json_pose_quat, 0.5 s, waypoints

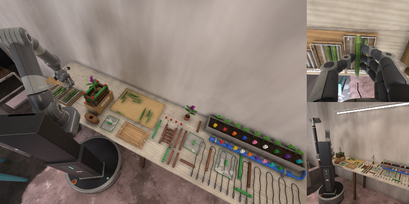R 536 126 127, 0 0 -100, -54 -84 0, 12, tips 0 -19 176, 30 16 178, 0 16 178, -30 18 178. Base. Camera -421 -517 1139, 57 -11 -81, -10 -99 6
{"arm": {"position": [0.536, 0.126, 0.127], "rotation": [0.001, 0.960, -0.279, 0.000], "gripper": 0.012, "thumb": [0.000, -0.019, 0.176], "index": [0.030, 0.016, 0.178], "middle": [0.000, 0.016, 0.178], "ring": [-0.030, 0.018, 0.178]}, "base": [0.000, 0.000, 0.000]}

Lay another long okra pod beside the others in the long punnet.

{"arm": {"position": [0.524, 0.153, 0.061], "rotation": [-0.001, 0.960, -0.279, 0.001], "gripper": 0.000, "thumb": [0.000, -0.012, 0.173], "index": [0.030, 0.014, 0.178], "middle": [0.000, 0.012, 0.176], "ring": [-0.030, 0.016, 0.178]}}
